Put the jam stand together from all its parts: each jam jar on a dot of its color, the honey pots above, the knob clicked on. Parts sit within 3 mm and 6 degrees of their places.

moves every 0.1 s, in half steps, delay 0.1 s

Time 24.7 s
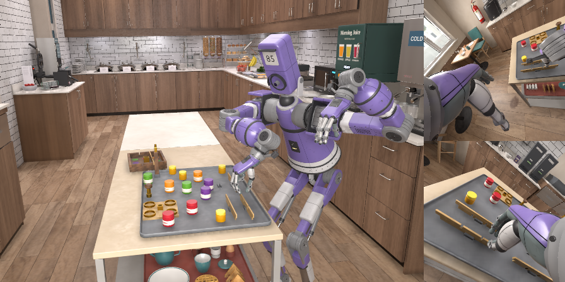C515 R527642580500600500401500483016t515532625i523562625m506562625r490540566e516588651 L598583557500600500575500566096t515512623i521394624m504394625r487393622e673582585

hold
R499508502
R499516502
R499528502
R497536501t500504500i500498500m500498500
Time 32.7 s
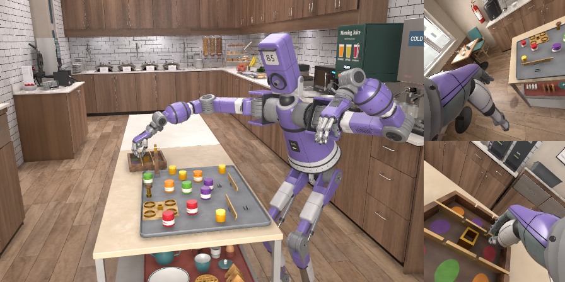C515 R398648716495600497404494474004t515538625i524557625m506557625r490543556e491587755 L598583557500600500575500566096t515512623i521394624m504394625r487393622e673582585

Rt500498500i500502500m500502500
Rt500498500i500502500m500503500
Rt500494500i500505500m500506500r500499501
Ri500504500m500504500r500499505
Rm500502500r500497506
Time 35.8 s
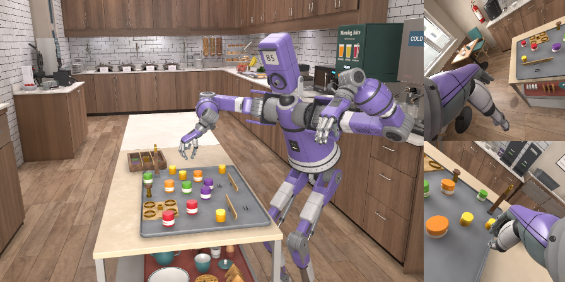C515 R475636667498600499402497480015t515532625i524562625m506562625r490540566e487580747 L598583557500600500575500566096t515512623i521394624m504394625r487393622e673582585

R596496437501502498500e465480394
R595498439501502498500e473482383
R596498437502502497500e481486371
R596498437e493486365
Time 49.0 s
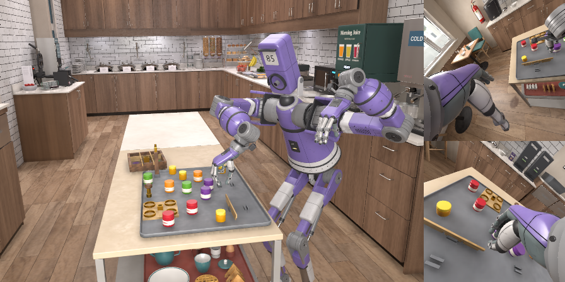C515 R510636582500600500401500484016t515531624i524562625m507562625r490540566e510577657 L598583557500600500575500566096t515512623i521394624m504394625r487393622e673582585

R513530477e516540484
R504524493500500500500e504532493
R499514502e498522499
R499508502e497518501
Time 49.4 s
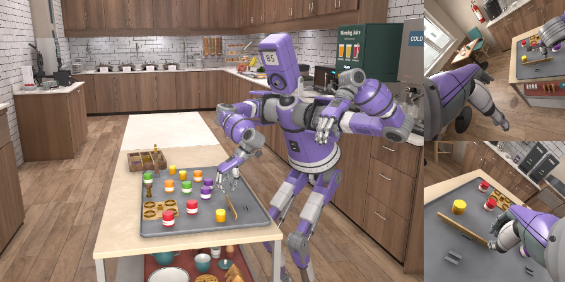C515 R512642579500600500401500483016t515531624i524562625m507561625r490540566e512584654 L598583557500600500575500566096t515512623i521394624m504394625r487393622e673582585

Re498504503
hold
hold
hold
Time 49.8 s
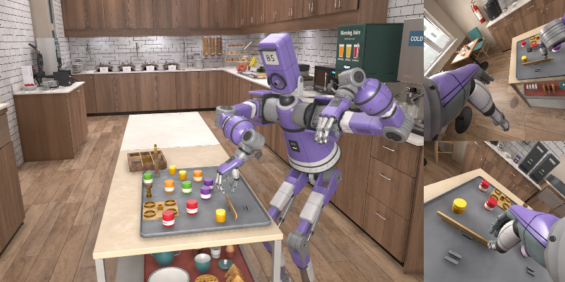C515 R511642579500600500401500483016t515531624i524562625m507561625r490540566e512584654 L598583557500600500575500566096t515512623i521394624m504394625r487393622e673582585

R500508500
R500516500e499522502
R500530500e499538502
R499538502t500502500i500498500m500497500e499542504
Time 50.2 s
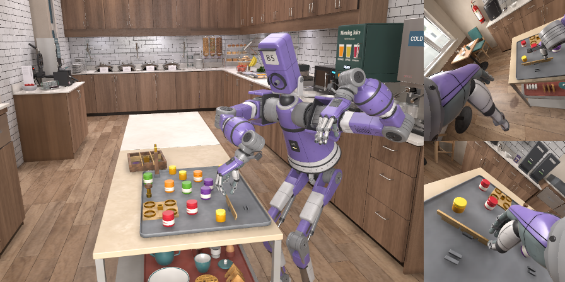C515 R511644579500600500401500483016t515531624i524562625m507561625r490540566e512589655 L598583557500600500575500566096t515512623i521394624m504394625r487393622e673582585

R500534500t500504500i500496500m500495500e503532499
R500522500
R502512501t500504500i500496500m500495500
Rt500504500i500496500m500495500
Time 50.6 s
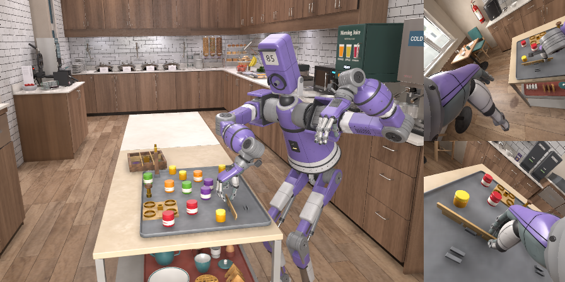C515 R511650579500600500401500483008t515535624i524558625m507557625r490540566e512593655 L598583557500600500575500566096t515512623i521394624m504394625r487393622e673582585

Ri500496500m500495500
Ri500495500m500499500
R500498500t500499500i500495500
R500490500t500503499i499500500m499497499
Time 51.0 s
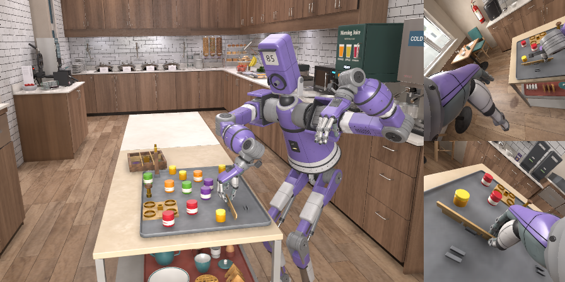C515 R511650579500600500401500483003t515536625i524554626m507554626r490540566e512593655 L598583557500600500575500566096t515512623i521394624m504394625r487393622e673582585

R499478502t501509497i499498498m499494497r500500498
R491460513t501515495i498496497m499492496r500500497
R481450528500502500500t502515495i499494498
R469452542500508500500t501514495i499494498r500500497
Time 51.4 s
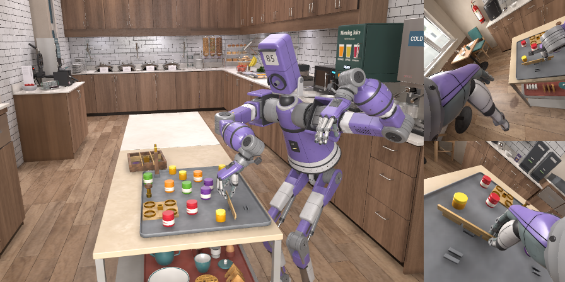C515 R510644581500600500401500483001t515538624i524554625m506553625r490540564e508590657 L598583557500600500575500566096t515512623i521394624m504394625r487393622e673582585

R462464552500516500500r500500497
R454468563500526500500e461482536
R451470568502532501500r500500497e464468538
R445468577502532501500e462446549
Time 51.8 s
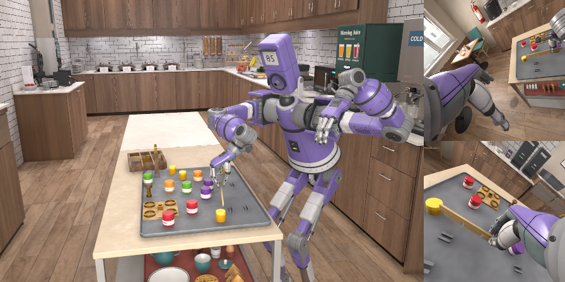C515 R500636594499600500400499500000t515538624i524554625m506553625r490541560e500585665 L598583557500600500575500566096t515512623i521394624m504394625r487393622e673582585

R440466585502532501500e461434558
R436466590502532501500r500501498e463426565
R438466588502530501500e473426564
R436462587502530501500e483418564
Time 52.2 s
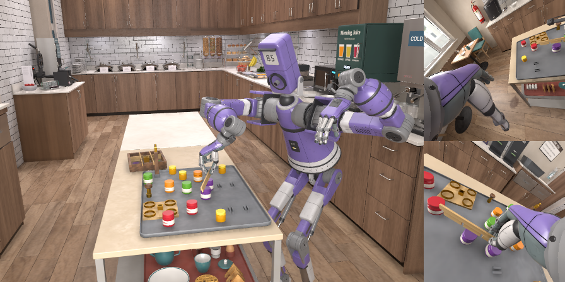C515 R488629612498600500402498522000t515538624i524554625m506553625r490541557e492570678 L598583557500600500575500566096t515512623i521394624m504394625r487393622e673582585

R436466590503532499500r500501499e484438566
R435464589501532498500e482460570
R438466588500530500500e480476571
R439464587502530501500r500501499
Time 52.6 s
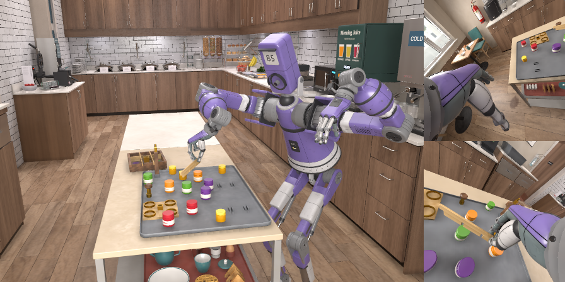C515 R476622629498600500409498541000t515538624i524554625m506553625r490542557e488561693 L598583557500600500575500566096t515512623i521394624m504394625r487393622e673582585

R438464588502530501500
R435466589502530501500
R436466587502530501500e493492563
R438464588502532501500e497490561
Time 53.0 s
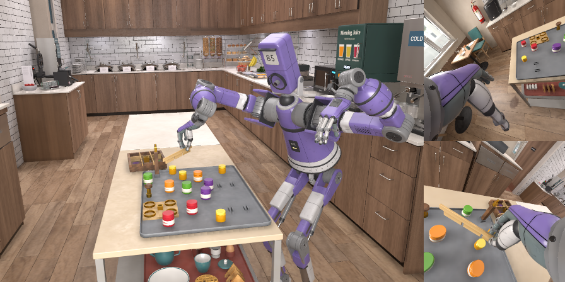C515 R463615647498600501420498560000t515538624i524554625m506553625r490543556e486559708 L598583557500600500575500566096t515512623i521394624m504394625r487393622e673582585

R439464587502530501500e499492555
R438466588502530501500e499498555
R439468587502530501500e501500549
R436466590501530503500e502496543
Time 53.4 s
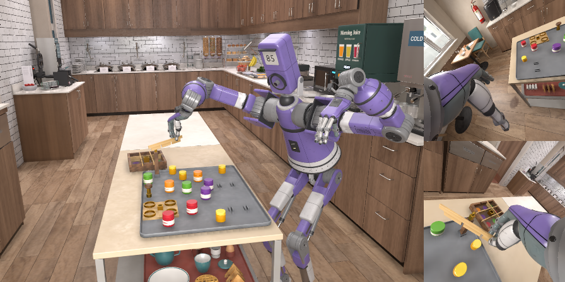C515 R448607668498600502437497578000t515538624i524554625m506553625r490543556e485558719 L598583557500600500575500566096t515512623i521394624m504394625r487393622e673582585

R436464587501530503500
R438464588502530501500t500513495i498493497m500494497
R439468587502532501500e505492521
R448480573501534503500e505488506
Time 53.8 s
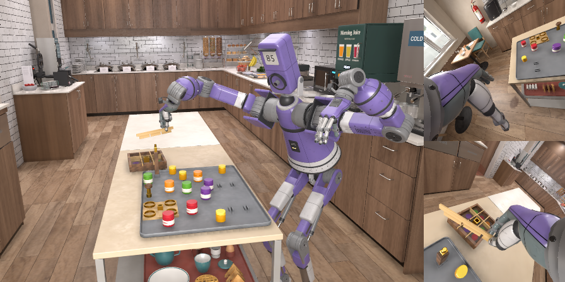C515 R436600684498600503453497588000t515538624i524553625m506553625r490543556e486558726 L598583557500600500575500566096t515512623i521394624m504394625r487393622e673582585

R457498560501534503500e501496496
R463532550502524501500e493520503
R466564547502512501500e490534515
R472594537e489540519
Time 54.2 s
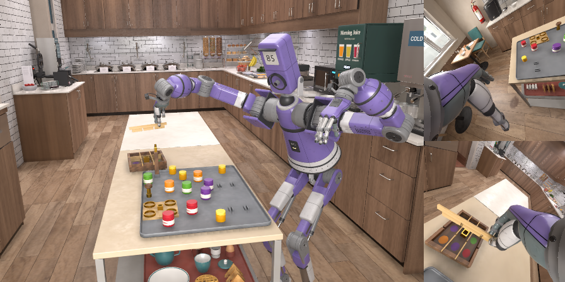C515 R427603697498600503472496596000t515538624i524553625m507553625r490543556e485560727 L598583557500600500575500566096t515512623i521394624m504394625r487393622e673582585

R480606525
R490608515
R496602507
R498586503
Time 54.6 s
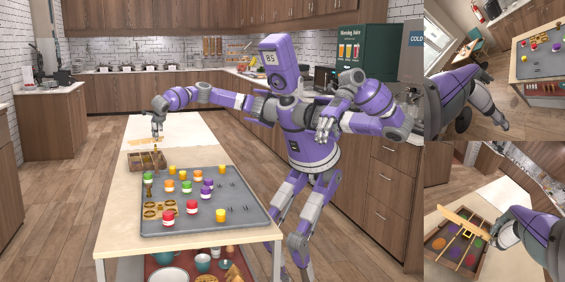C515 R423627702498600504473496596000t515538624i524553625m507553625r490543556e483570729 L598583557500600500575500566096t515512623i521394624m504394625r487393622e673582585

R499568502
R500546500
R500528500
R500514500
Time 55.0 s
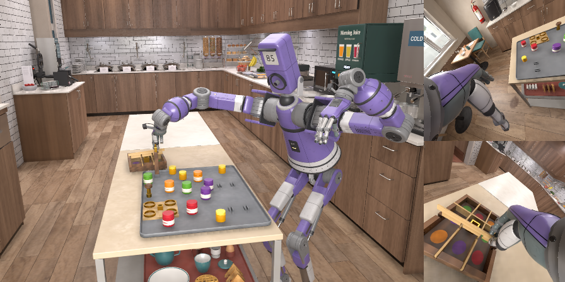C515 R423638702498600504473496596000t515538624i524553625m507553625r490543556e482575729 L598583557500600500575500566096t515512623i521394624m504394625r487393622e673582585

R500506500
hold
hold
hold
R500502500501500503500e501492498
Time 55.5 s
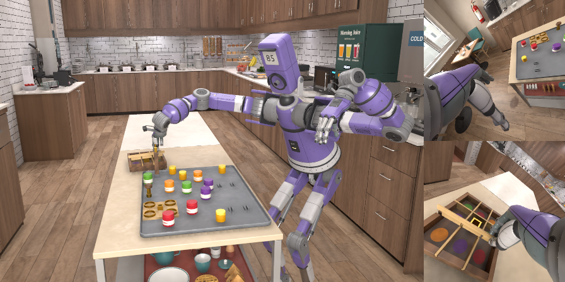C515 R423639702498600504473496596000t515538624i524553625m507553625r490543556e482575729 L598583557500600500575500566096t515512623i521394624m504394625r487393622e673582585

R500504500501500506500
R501508498503500507500
R501512498503500507500
R500514500
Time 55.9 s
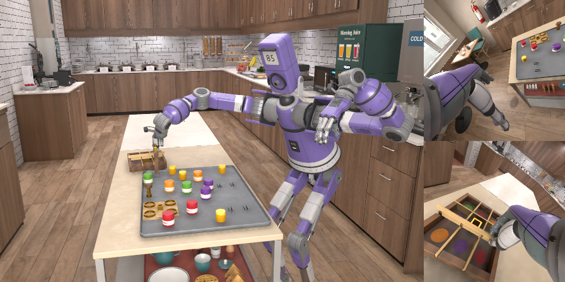C515 R423641702493600505473493596000t515538624i524553625m507553625r490543556e482574729 L598583557500600500575500566096t515512623i521394624m504394625r487393622e673582585

R500512500
R500510500
hold
R500502500
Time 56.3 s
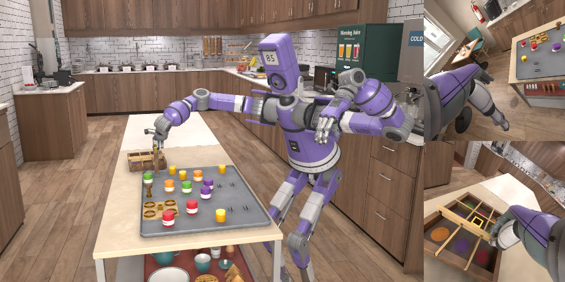C515 R423643702493600505473493596000t515538624i524553625m507553625r490543556e482575729 L598583557500600500575500566096t515512623i521394624m504394625r487393622e673582585

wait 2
R500502500500498500500
R500506500
R501508503
R499510502
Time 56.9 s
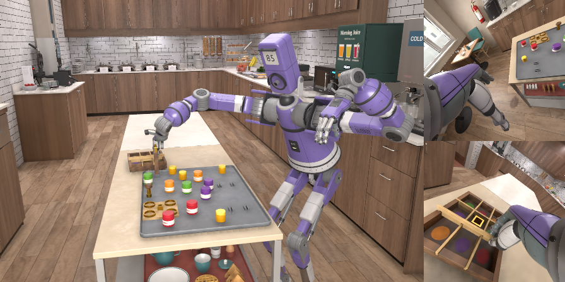C515 R423644702493600505472493596000t515538624i524553625m507553625r490543556e482576729 L598583557500600500575500566096t515512623i521394624m504394625r487393622e673582585

R500514500
R501516498
R500516500501498503500
R500514500
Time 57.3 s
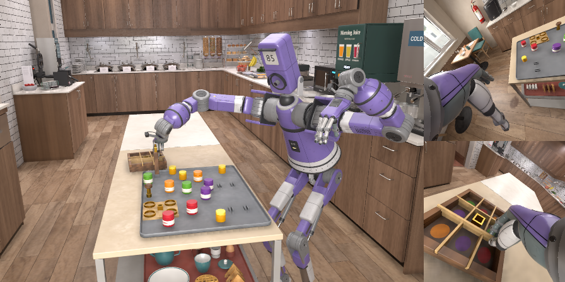C515 R423647702492600505472493596000t515538624i524553625m507553625r490543556e482577729 L598583557500600500575500566096t515512623i521394624m504394625r487393622e673582585

hold
Rt500510497i499496499m499496499
Rt500503499i500499499m500499499
Rt500499500i500501500m500501500
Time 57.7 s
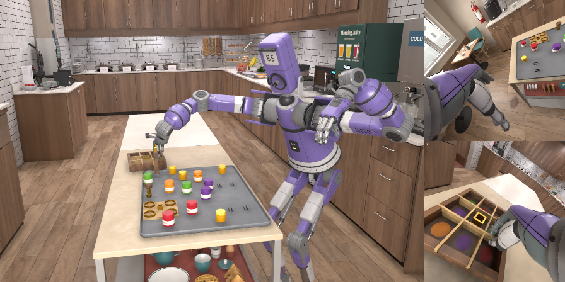C515 R423648702491599505471492595001t515538624i524554625m507553626r490543556e482578729 L598583557500600500575500566096t515512623i521394624m504394625r487393622e673582585

Rt500499500
Rt500498500i500502500m500502500
Rt500498500i500502500m500502500
Rt500495500i500505500m500506500r500499502
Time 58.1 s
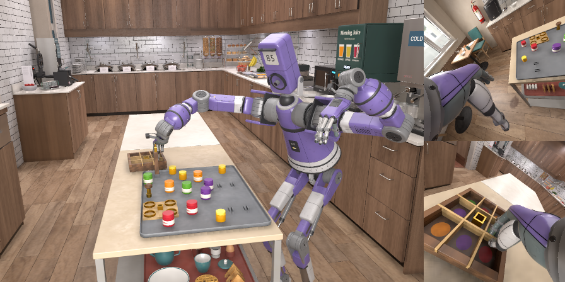C515 R423648702491599505471492595006t515535624i524556625m507556625r490543556e482578729 L598583557500600500575500566096t515512623i521394624m504394625r487393622e673582585

Rt500496500i500505500m500506500r500499505
Rt500498500r500497506
Ri500502500r500498506
Rr500499505
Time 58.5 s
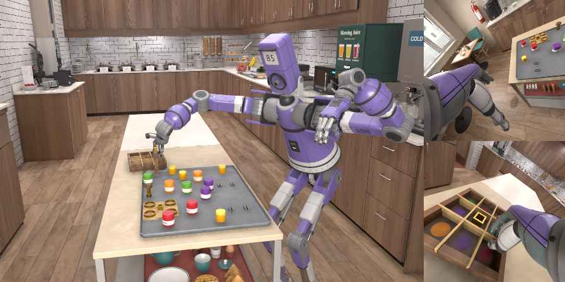C515 R423648702491599505471492595014t515532624i524561625m507561625r490540563e482578729 L598583557500600500575500566096t515512623i521394624m504394625r487393622e673582585

Ri500501501r500500504
hold
hold
R500490500
R499478497t500497501i500503500m499503500
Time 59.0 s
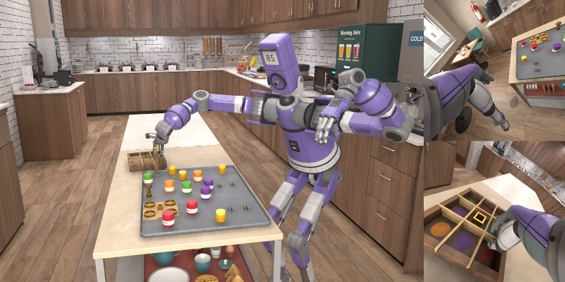C515 R423648702492599505471492595015t515532624i524562626m507561625r490540566e482577729 L598583557500600500575500566096t515512623i521394624m504394625r487393622e673582585

R491462484t500492501i500508500m499509500
R481454470500498500500t500487500i500513500m500514500
R473462458500488500500t500484500i500516500m500516500
R467476449499474497500e498490460
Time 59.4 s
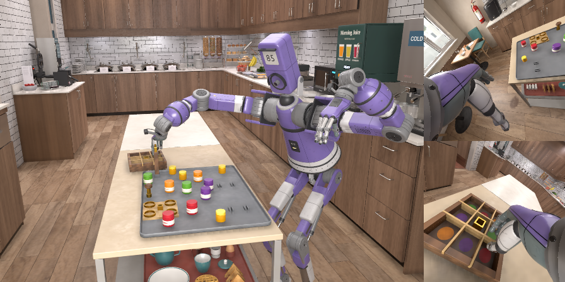C515 R421640698492600505470493595035t515523625i524572626m506572625r490540566e482575724 L598583557500600500575500566096t515512623i521394624m504394625r487393622e673582585

R460484439499466497500e497490447
R455486428499462497500
R453488417499460497500
R459490411501460496500
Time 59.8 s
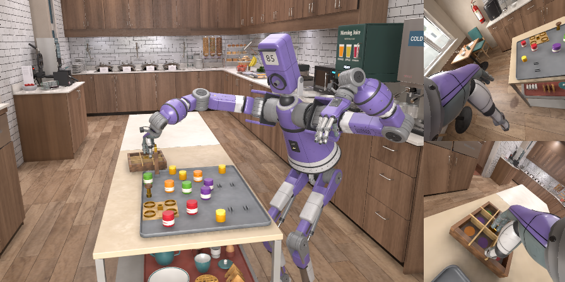C515 R411636682494600503444494583052t514513625i524581626m506581625r490540566e482575712 L598583557500600500575500566096t515512623i521394624m504394625r487393622e673582585

R471488408499460497500
R489488406499460497500
R511490409499462497500
R527488407499460497500e507484476
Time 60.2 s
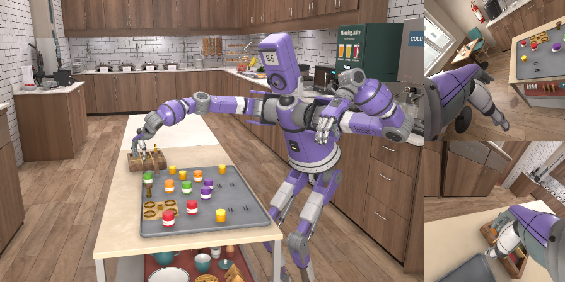C515 R408634665496600502425496566052t514513625i524581626m506581625r490540566e483576699 L598583557500600500575500566096t515512623i521394624m504394625r487393622e673582585

R539488411499460497500e507478486
R546490415498462496500
R543496426498462496500
R537500438498464496500
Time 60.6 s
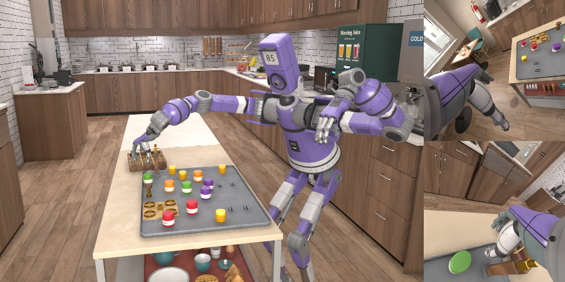C515 R418632645499600500408499539052t514513625i524581626m506581625r490540566e484573697 L598583557500600500575500566096t515512623i521394624m504394625r487393622e673582585

R528510451499478497500
R523522460
R514526476
R506524492
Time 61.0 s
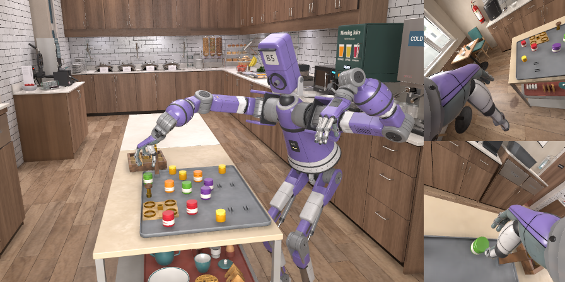C515 R422635637500600500405500530052t514513625i524581626m506581625r490540566e485574694 L598583557500600500575500566096t515512623i521394624m504394625r487393622e673582585

R500514500
R499508502
hold
hold
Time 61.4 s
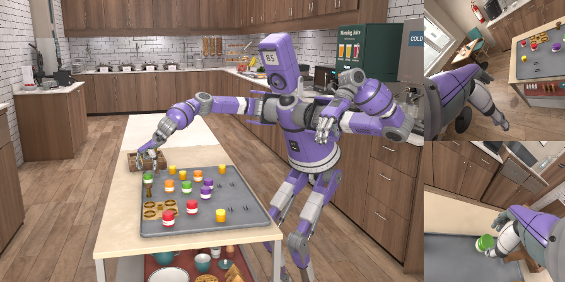C515 R422637637500600500405500530052t514513625i524581626m506581625r490540566e485576693 L598583557500600500575500566096t515512623i521394624m504394625r487393622e673582585

hold
R500506500500498500500
R500514500
R500528500e501508498
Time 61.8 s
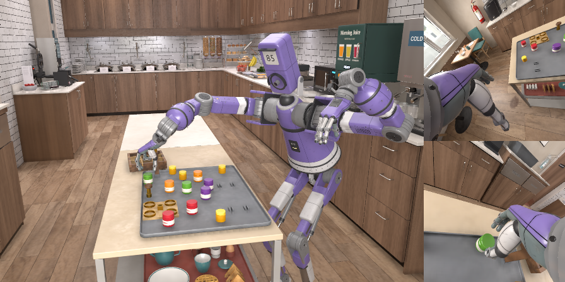C515 R423639637500600500404500529052t514513625i524581626m506581625r490540566e485576694 L598583557500600500575500566096t515512623i521394624m504394625r487393622e673582585

R500534500t501505500i500497500m500497500e502508494
R500530500t501507500i500495500m500495500e499514494
R500520500t500507500i500494500m500495500e500512500
Rt500505500i500494500m500495500e499504497
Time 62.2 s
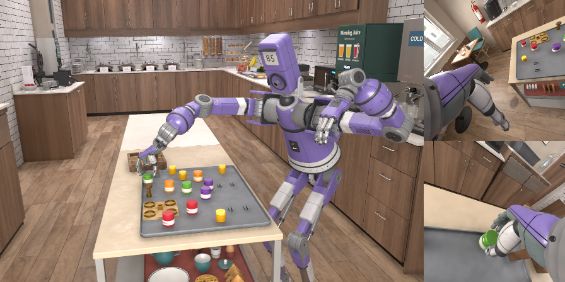C515 R423645637500600500404500529042t515519625i524576626m506576625r490540566e485579693 L598583557500600500575500566096t515512623i521394624m504394625r487393622e673582585

R500502500t500505500i500494500m500495500
Rt500505500i500493500m500495500
Rt500499500i500498500m500495500
Rt500508498i499495499m500497499
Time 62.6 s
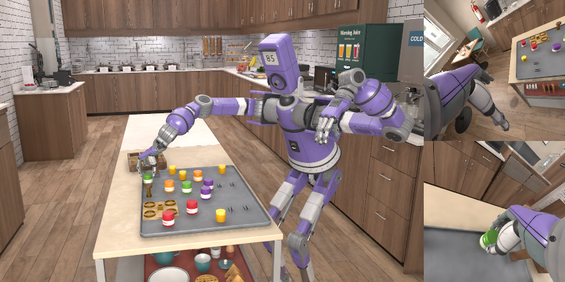C515 R422645637500600500404500529036t515520625i524571626m506572626r490540566e485578693 L598583557500600500575500566096t515512623i521394624m504394625r487393622e673582585

R500492500t501516496i499492498m500494498r500500497
R499478504t502523494i499490497m500492497
R492458516r500500497
R483448532t502522494i498488497m500490496r500500497
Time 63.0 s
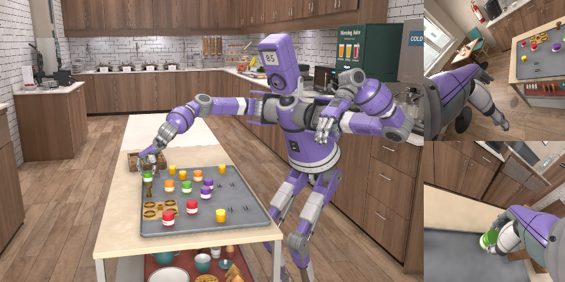C515 R421639639500600500404500529033t515523624i524571625m506572625r490540563e484576694 L598583557500600500575500566096t515512623i521394624m504394625r487393622e673582585

R468452558500502500500m500490497
R454464582498504499500r500500497
R446476597e491486564
R447482602500504500500r500501497
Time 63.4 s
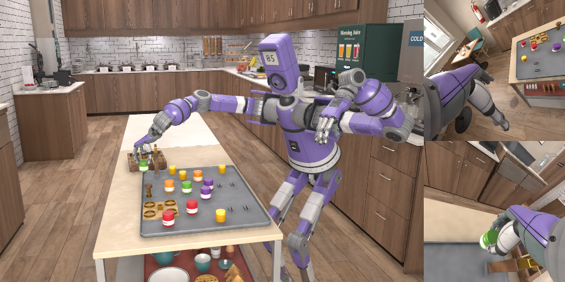C515 R413633653500600499405500531033t515523624i524571625m506572625r490540560e482573706 L598583557500600500575500566096t515512623i521394624m504394625r487393622e673582585

R461488604
R473488607500504500500
R493488609500504500500r500501498
R512486610500504500500
